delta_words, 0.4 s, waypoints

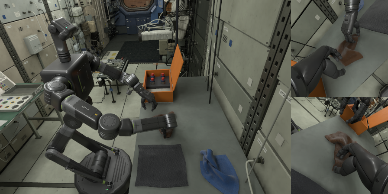R 58 779 773, 0 100 5, -7 -5 100, 35, tips 15 19 124, 24 69 125, 6 68 125, -10 40 66, -21 39 60. L -29 697 922, 0 100 1, -94 0 33, 36, tips 15 -21 124, 24 -72 126, 6 -72 125, -10 -40 66, -22 -39 59. Base. Camera 797, -4 55 84, 100 7 0

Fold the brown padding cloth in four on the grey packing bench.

R down 4 near 1 tipaway 0 close 14t500508500i500494500m500492500r500500500l500500500 L right 0 close 1t500500500i500499500m500499500r500500500l500500499 B500500500
